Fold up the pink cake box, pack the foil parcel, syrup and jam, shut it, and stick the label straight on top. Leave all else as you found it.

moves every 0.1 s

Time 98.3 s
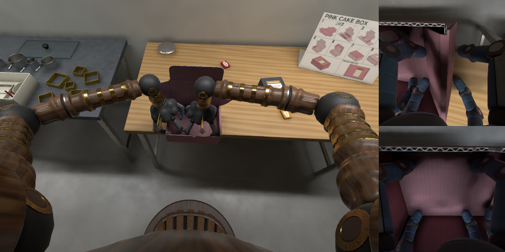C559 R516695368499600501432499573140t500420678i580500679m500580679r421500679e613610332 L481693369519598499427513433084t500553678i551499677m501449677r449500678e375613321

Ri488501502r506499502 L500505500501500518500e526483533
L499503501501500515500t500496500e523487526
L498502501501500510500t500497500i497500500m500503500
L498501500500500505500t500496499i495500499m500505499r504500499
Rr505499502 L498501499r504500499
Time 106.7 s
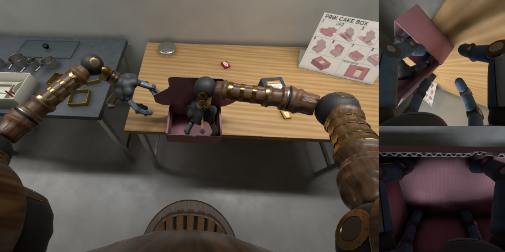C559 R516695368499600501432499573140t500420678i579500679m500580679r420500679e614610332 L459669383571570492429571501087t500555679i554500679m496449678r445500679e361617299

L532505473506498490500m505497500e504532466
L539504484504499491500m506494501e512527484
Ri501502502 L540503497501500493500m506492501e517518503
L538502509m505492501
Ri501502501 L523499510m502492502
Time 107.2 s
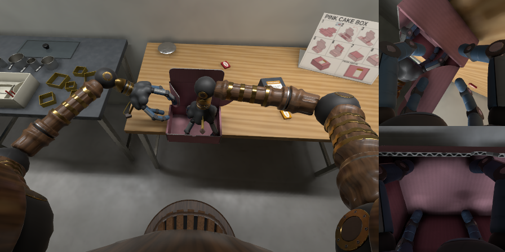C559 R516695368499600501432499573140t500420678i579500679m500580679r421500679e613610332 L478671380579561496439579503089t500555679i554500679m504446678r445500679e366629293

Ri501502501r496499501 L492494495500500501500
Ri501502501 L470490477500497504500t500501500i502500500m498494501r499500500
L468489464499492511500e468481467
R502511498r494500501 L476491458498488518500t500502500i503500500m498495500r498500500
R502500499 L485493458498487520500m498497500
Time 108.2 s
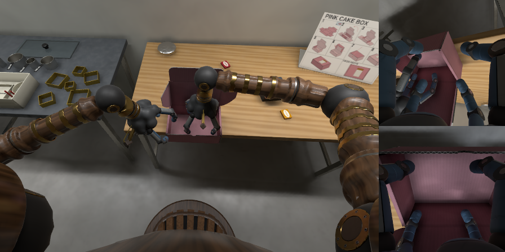C559 R516682366500600502432498573137t500422679i579501680m500578679r418500679e615604333 L472665350538590521415543471101t500560679i560500679m500440679r441500679e355618286

R511466484505498503500i497499499r504500499e521487493 L540500492499485510500e548526552
R517472484507496504500i496500500r505500500e530491484 L539500495498486508500t500501500e554528547
R522478483507495506500t500502500i495500500m500497500r505500500e537488479 L538500496498487508500t500502500i502500500m500498500r498500500e558528542
R529487486504494508500t500503500i496500500m500497500r505500500e545477474 L537500497498488508500e561524538
R534495489502494509500t500505500i493500500m500492500r507500500e549468470 L537501498497488507500
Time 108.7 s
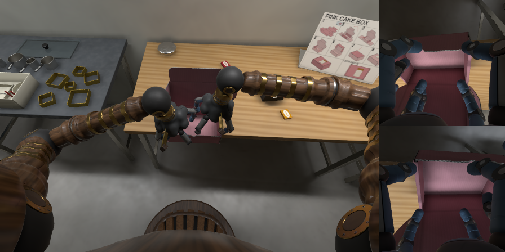C560 R527667358488599512427483566127t500427679i573500679m500573679r426500679e633595324 L493665348515596525421526445105t500562679i563500679m500438679r438500679e383632311

R538498492501493510500t500501500i499500500m500499500r502500500e551461464 L534503505496489507500t500502500i502500500m500498500r498500500e552500540
R544499493501490512500t500503500i495500500m500496500r505500500e552455456 L528507518493491507500e538477548
R546500496501488513500t500501500i499500500m500499500r501500500e548460450 L521510529491494506500t500503500i503500500m500497500r497500500e525459550
R541501504501486513500t500502500i497500500m500497500r503500500e536473454 L511511533490497504500e513457540
R536502511501485512500t500513499i481500497m500481497r519500498e525490462 L503511535490499502500e508469525
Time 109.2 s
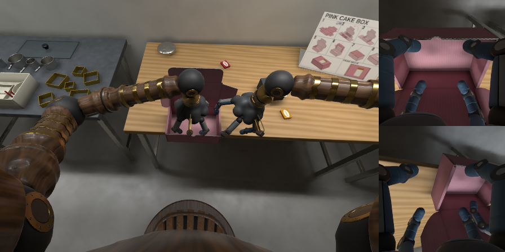C560 R548667358464593509420464548118t500430679i568500679m500568679r431500679e658574301 L504670360500599511426507433111t500565679i565500679m500435679r435500679e402620335

R532503516502486511500t500505500i495500500m500496500r505500500e517504468 L499508528492500501500
R529503519502486511500t500504500i495500500m500495500r505500500e510519474 L498504512
R528503520502484511500t500500501i504500501m500504501r497500501e503538478 L498500502
R530504521502483510500e497544485
R531506522502482511500i501500500e492536497
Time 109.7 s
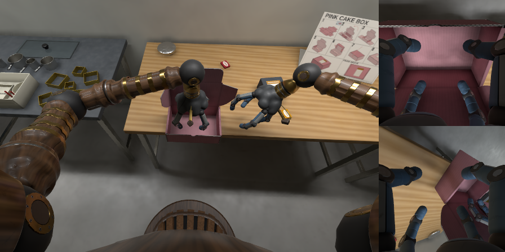C560 R563669367446584500419448526105t500437679i562500679m500562679r438500679e663587286 L504672365500600505426504433111t500566679i566500679m500435679r435500679e403616338

R529504528502484510500t500501500i499500500m500499500r501500500
R525501538502487508500t500507499i490500499m500490499r509500499
R516499544501492505500t500503500i498500500m500498500r502500500e479509535
R504497546t500504499i495500499m500495499r506500499e477500541 L499500499
R486495535501499499500t500512498i485500497m500485497r516500497e479497537
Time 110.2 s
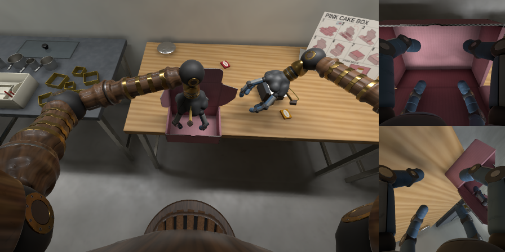C560 R573669390435575489424436509094t500443678i556500678m500556678r444500678e654595298 L504672365500600505426504433111t500566679i566500679m500435679r435500679e403616337

R464497514t500501500i499500500m500499500r501500500e484499525
R462498501t500510498i486500497m500486497r514500497e489501515
R480498498t500497501i506500502m500506502r494500502
hold
R500500499
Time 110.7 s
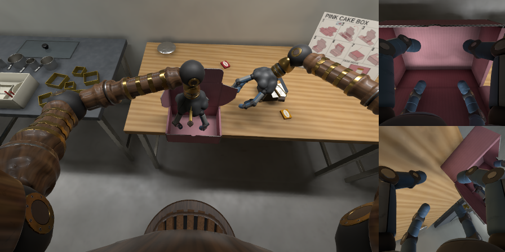C560 R562668392436576489423437508084t500447678i551500678m500551678r449500678e650595305 L504672365500600505426504433111t500566679i566500679m500435679r435500679e404616337

R499500499
hold
L498499499
R498498498 L497499499
L497499499
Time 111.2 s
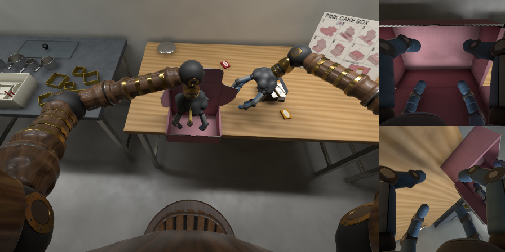C560 R562668391436576489423437508089t500446679i555500679m500554679r445500679e650595305 L504672365500600505426504433111t500566679i566500679m500435679r435500679e403616337

hold
L498500499
hold
hold
R498499499 L497511502498500500500t500502500i502500500m500498500r497500500
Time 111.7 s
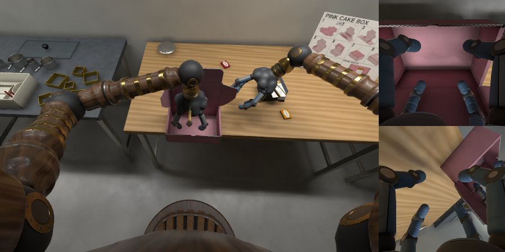C560 R562668391436576489423437508089t500446679i555500679m500554679r445500679e650595305 L503673365500600505426504433111t500566679i566500679m500435679r435500679e403616337

R497499500500499500500 L493529506495499500500t500501500i501500500m500499500r499500500
R497499501 L489542506495499500500t500504500i504500500m500496500r496500500
L488545503
L490536500e495512489
L495523498
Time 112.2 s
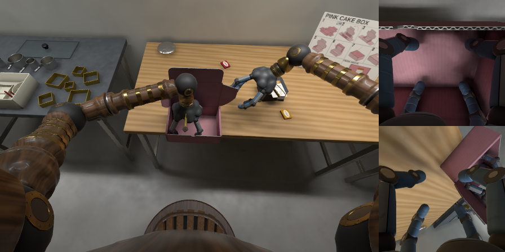C560 R561668392436576489423437507089t500446679i555500679m500554679r445500679e649595306 L499692367500600499427499432119t500569679i569500679m500431679r431500679e401624331

L498516499
L500514499
R497501485502501503500 L499514499
R492504463505502507500e519520459 Lm500498500
R483506456508503510500e519528448 Li500499501r499498501
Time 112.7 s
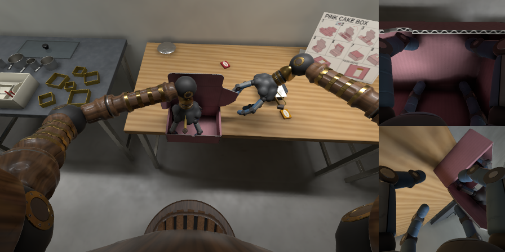C559 R560669385433574493426433506089t500446679i555500679m499554679r445500679e654599298 L499695368501600500427501432118t500570679i570501678m500432678r431501678e401625331

R472505463509504511500e510532453 Lm500497500
R463503477507503510500m504503501 Li500498501
R459502491503501508500 Lm500497501
R460502505501499505500m505508502e485517514 Li500498502m500497501r499497502
R464501516500499502500m504505502r501500500e483507527
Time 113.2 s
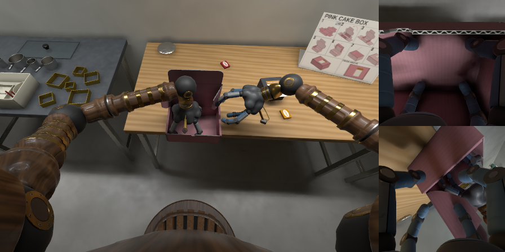C559 R540670377421562503438421502086t500446679i555500679m501552678r445500679e653613287 L498695369500600500427500432118t500570679i570501678m500431678r431501678e401625331

R485497508i499500500m500501501e494499514 Lm500496501
R516491487500500499500t500508498i488500497m498488497r512500497e511493485
R533478481498502496500t500515496i478500493m498477493r522500493e522479478
R532464490495505492500t500524492i466500487m498466486r534500487e523459494 Lt500500501
R527456499493506489500t500519494i474500490m499475490r526500490e520447507 Li500498502m499496502r498497503
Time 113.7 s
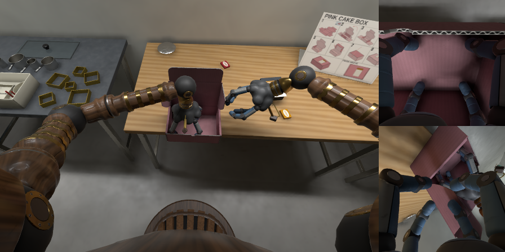C559 R550659374427568504433427509039t500466673i528500670m500525669r473500670e658603285 L498695369500600500427500432119t500570679i570500678m500431679r431501678e401625331

R524454503493506488500t500518493i477500490m500478490r523500490e516443511 Lm499496501
R516452504493508487500t500488507i518500511m500518511r483500511e511438516 Lr498497502
R506450507493511485500t500489509i520500513m500522513r480500513e504431524
R493451510494513484500t500491508i515500511m500517511r484500511e494426533
R480453512495516483500t500501502r497500503e482423541 Lt500501500r497496502
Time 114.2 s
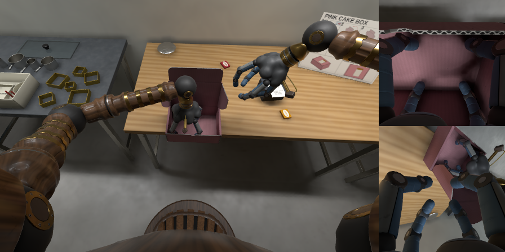C559 R555634378449586507420450532053t500462679i536500679m500535678r464500679e662567295 L498695369500600500427500432119t500570680i570500679m500430679r431501679e401625331

R473454514495517483500t500505500i496500501m500497501r504500501e472424544 Li500497502
R471456515495518483500t500506500i495500500m500496500r505500500e463428544 Lt500501500
R469460514496518483500t500506500i494500500m500495500r506500500e452432544 Lt500501499r497496501
R466466514497518482500t500506500i494500500m500495500r506500500e444442544 Lt500500499
R461480513499517483500t500506500i494500500m500495500r506500500e442474548 Lr496496501
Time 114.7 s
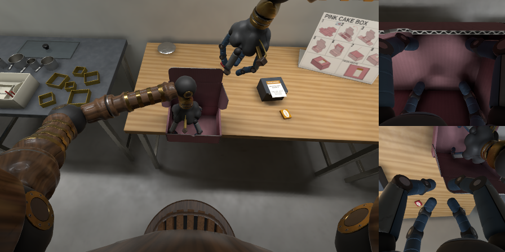C559 R540613385484598512424480562038t500471679i528500679m500529679r472500679e640528319 L499695369501600500427501432121t500570679i570500679m500429679r431500679e401625331

R456496512500516484500t500506500i494500500m500495500r506500500e444505551
R463505509501512488500t500505500m500495500e452516543
R481504504501506494500t500505498i493500497m500493498r508500497e474511522 Li501498501
R496501500t500510495i484500492m500485493r516500492
Rt500500501i499500500m500499500r499500500 Lm499498500r495496502
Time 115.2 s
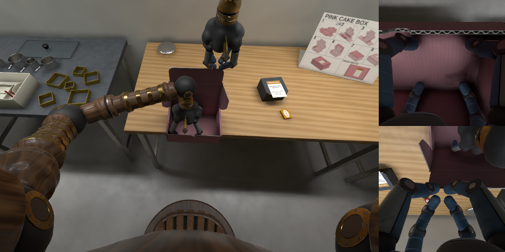C559 R528614388500599514432490572015t500482676i515500675m500517675r485500675e622531335 L499695368501600500427501432121t500570679i570500679m500429679r431500678e401625331

Rt500497502i505500502r495500502
R500501500500500500500i508500504r492500504 Li500498502r495496502
Lm499499500
R500506499501500500500
R500514498502500500500t500503500i498500500m500499500r502500500
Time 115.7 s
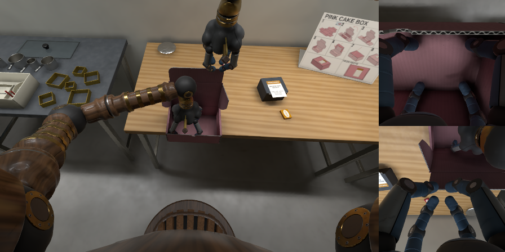C559 R528615388500599515432489572026t500477679i522500679m500522678r478500679e622531335 L499695368501600500427501432121t500570679i570500679m500429679r431500678e401625331

R501526500506500500500t500505500i495500500m500496500r505500500 Lm500499500r495496502
R500535502510500499500t500505500e502510502
R500529505517500499500t500505500i495500500m500495500r505500500e500496499 Lm500500501r494496503
R500516508525500499500t500505500i495500500m500495500r505500500e498491498
R500510509528500499500t500505500i495500500m500495500r505500500
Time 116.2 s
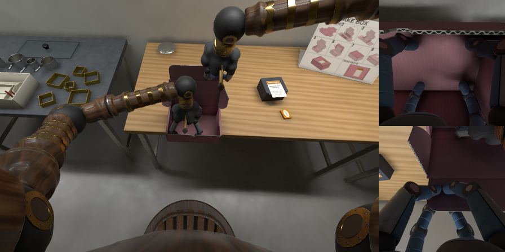C559 R528628392502589545432469566013t500485679i517499680m499518679r483501680e622532335 L499695369500600501427501432121t500570679i570500679m500429679r431500679e401625331

R500511509527499499500t500502499i496500498m500497498r504500498
R500514509526499499500t500512492i482502488m502480488r521499487
R501517510527500499500t500521486i469502478m504466476r534498475e492531512 Lm500501499
R500520511527500499500t500524482i464503472m504462471r539497469e489538514 Li501498501r493496501
R499522511527500499500t500522484i467503475m504464473r536495472e487545515
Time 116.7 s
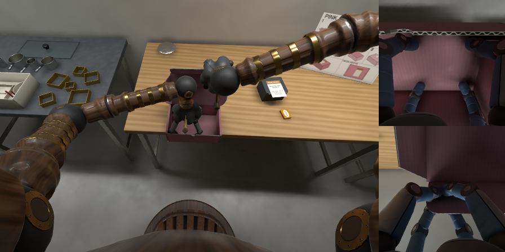C559 R529634398503562578431445546004t500489677i511498676m498513676r488502677e620545340 L499695369500600500427500432120t500570679i569500679m500430679r431500679e402625332

R500523512527500499500i468504475m504467475r534496474e484550514
R500527513528500499500i467502474m503468476e479554514 Le502505497
R500531514529500499500e472557513
R499523508523500499500t500513492i479501486m502480487r521498487e481551506 Li502498502
R499502496505500499500t500502499i497500498m500496498r504500498e508526494
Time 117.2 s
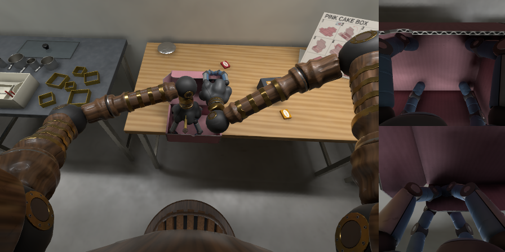C559 R529646404503519598430431516003t500489677i511499676m499512676r488501677e610571345 L499695368500600500427500432120t500570679i570500678m500430678r431500679e402625331

R499483486490500500500t500499500i501500500m500501500r499500500
R499475483485500501500t500499499i502500500m500502500r499500500 Lm501500501
R499474482483500501500t500501499i500500499m500499499r501500499e520476490
R499471478478500500500t500501499i500500499m501499499r501500499e528486484
R499467474474500500500t500499500i501500500m501501500r500500499e532500480
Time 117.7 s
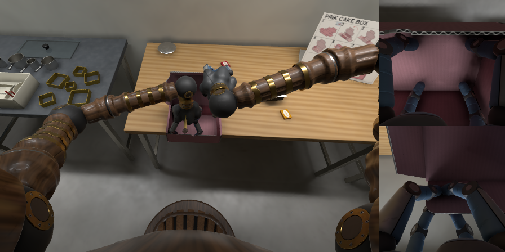C559 R528634395503546589430437535008t500487677i514498677m498515677r485502678e623565339 L499695369501600500427501432120t500570679i570500679m500430679r431500679e402625331

R499464472475500501500t500491500i509501500m502509500r492499499e526504483 Lr492496501
R500462473477500501500t500483500i517502501m502518501r483498500
R499472478482500501500t500477500i522501501m502522501r478498501 Li502498502
R498486490t500483501i518501502m501517502r483499502 Lr492496502
R499497498498500500500t500492501m500509501 Lm501499500
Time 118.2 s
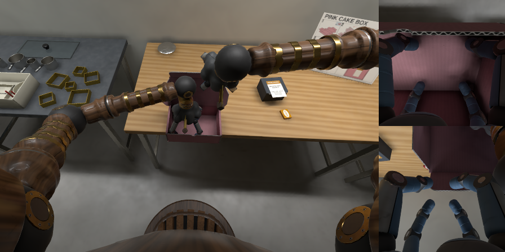C559 R528620382502574567431452554055t500462678i536500678m500537678r464500678e630562335 L499695369501600500427501432120t500570679i570500679m500430679r431500678e401626331

hold
Rt500500501
hold
R500500500
R501501501 Lr491496502
R502501501
R501500500
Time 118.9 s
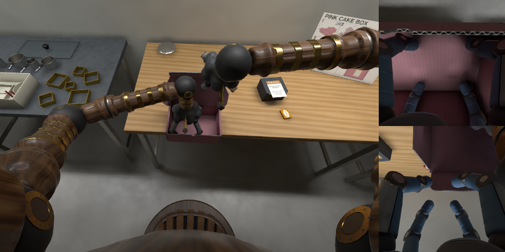C559 R528621382502574567431452555058t500462679i539500678m500539678r462500678e630562334 L499695369501600500427501432120t500570679i570500679m500430679r431500678e401625331

hold
hold
R517500514494499501500 L499509508
R535501528488499503500e535496471 L499505518i503498502
R543501533486499505500e536496468 L500505528r490496502
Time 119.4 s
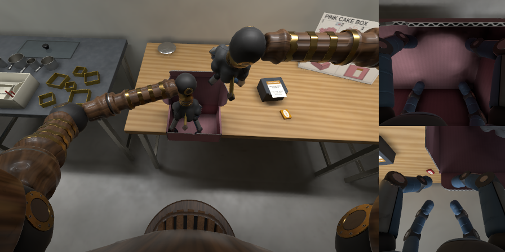C559 R536622388500580560432456558058t500462679i539500679m500539678r462500678e638561328 L499695372500600500427500432120t500570679i574501680m501430679r430499679e403624332

R543500532487499505500 L500505532i498496501m499500500
R542500532487499504500 L498506535i497496500e511491513
R540499532487498504500 L497506538i495496500
R539500532487498504500 L497506541
R540501532487499504500 L497506542i494496500r493498501
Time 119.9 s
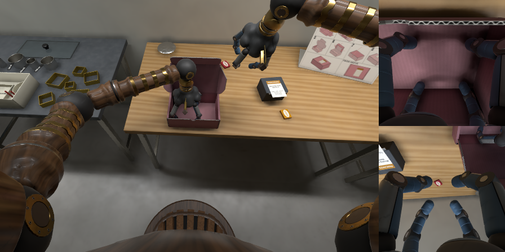C559 R560622406491593535433468567058t500462679i539500679m500539678r462500678e648560317 L498695393500600500427499432120t500570679i573500680m500430679r429499680e408618339

R541501533487499504500e496501505 L497506542i494497500r494498500
R537501530488499503500e492500509 L498506542r494499500
R522500518493500502500e494500508 L498505541i494498499
Re497501504 L497505539r495499500
L497505535i495499500r496499500
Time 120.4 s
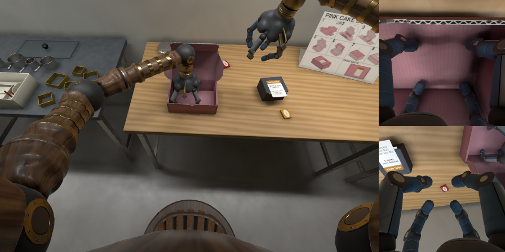C560 R573622416486597521434475571058t500462679i539500679m500539678r462500678e646560318 L497695412500600500427500432119t500570679i569498679m500431679r428500679e418612345

L497505532i497500500e526488511
L498505528i497501500
L499505523500500500500r497498500
L499504513m500498500r498498501
L498504504i498500501
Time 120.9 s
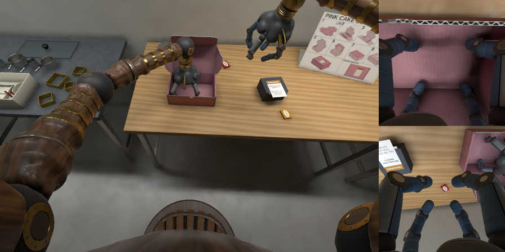C560 R573622416487597522434475571058t500462679i539500679m500539678r462500678e646560318 L497695426500600500426500432119t500570679i568499678m500432679r428500679e427607349

Li498501501r499499501
Li498501501m499497500r499499501
Lr500499500
Li499501500
hold
R498500500 Li499502500m498497500r501499500
Li499502501r501499501
Lr502499501
Li500503501
hold
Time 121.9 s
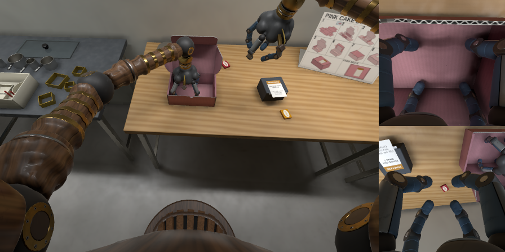C560 R573622416487597522434475571058t500462679i539500679m500539678r462500678e646560318 L497695426500600500426500432120t500570679i569499679m501431679r428500679e427607349

R499499499 L499493497m497497500r503500500
R499497500 L500471493500501500500
R499496499 L500451493i501500500m499499500r501500500e488481506
R499496498 L499443495i501499500m501501500r500501500e492475509
L498444494m502502500e493476508
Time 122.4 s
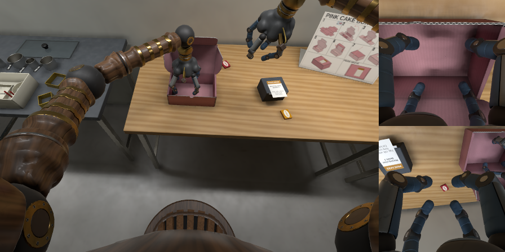C560 R573622416487597522434475571058t500462679i539500679m500539678r462500678e646560317 L497678423500600501426501433122t500570679i570501679m498428679r431500679e421601350

L496446489i500499500e490479506
L491448484t500502500i502499500m501499500r498500500e484482503
L485450480m500499500e480485500
L478454481t500504500i504500500m500497500r496500500e477485498
L470456488e476483497
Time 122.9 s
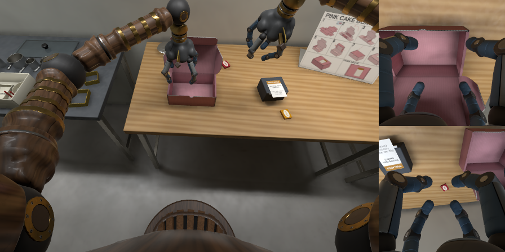C560 R573622416486597522434475571058t500462679i539500679m500539678r462500678e646560318 L490651416500600501426501433124t500572679i572500679m500428679r429500679e408592350

L463460495t500504500i504500500m500496500r495500500e475482496
L459463500r497500500e473474496
L457465501t500503500i504500500m500496500r496500500e472467496
L456465501e474472494
L456466501t500504500i504500500m500496500r496500500e473471491
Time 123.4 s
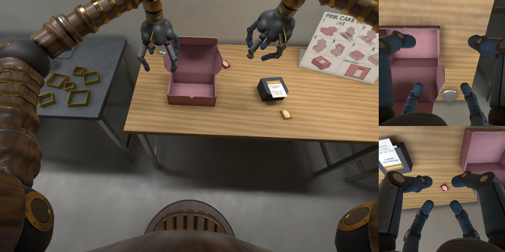C560 R573622416487597522434475571058t500462679i539500679m500539678r462500678e646560318 L471633415500600501426501433133t500576679i576500679m500424679r424500679e391578346

L456467501499500500500e475466491
L466474501e483474493
L484488500e494491497
Lm500499500
hold
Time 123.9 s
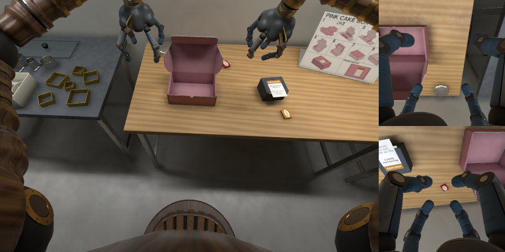C560 R573621416487597522434475571058t500462679i539500679m500539678r462500678e647560318 L455620416500600500426500433139t500580679i579500679m500421679r421500679e383568342

hold
hold
hold
R499498497 L500499498
hold
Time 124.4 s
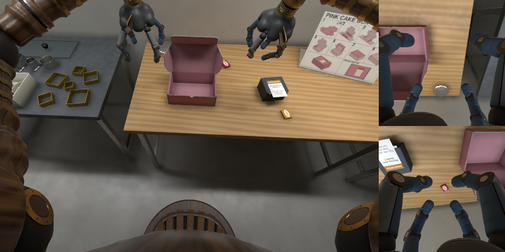C560 R573621416487597522434475571058t500462679i539500679m500539678r462500678e647560318 L455620416500600500426500433139t500580679i579500679m500421679r421500679e383567342

R500499498
hold
L500499498
hold
B502500500
B507500500
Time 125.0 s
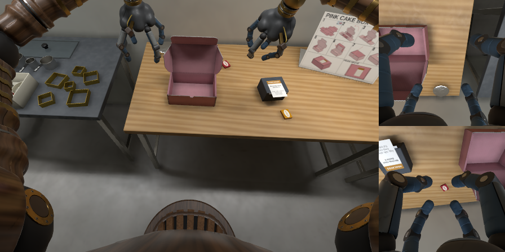C560 R573621415487597522434475571058t500462679i539500679m500539678r462500678e647560318 L456620416500600500426500433139t500580679i579500679m500421679r421500679e383567342

B512500500
B517500500
B522500500
B526500500
B530500500
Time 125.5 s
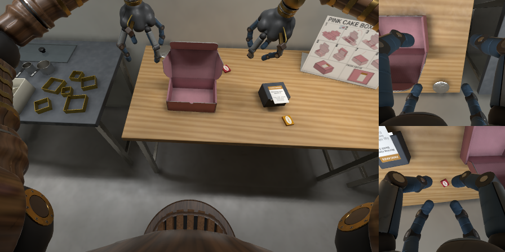C560 R573621416487597522434475571058t500462679i539500679m500539678r462500678e647560318 L456620416500600500426500433139t500580679i579500679m500421679r421500679e383568343

B533500501
B535500501
B538500500
B540500500
B541500500
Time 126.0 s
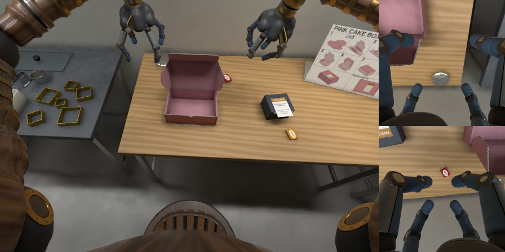C560 R573621415487597522434475571058t500462679i539500679m500539678r462500678e647560315 L456620416500600500426500433139t500580679i579500679m500421679r421500679e383567340

B542500501
B542500501
B541500500
B540500500
B539500500
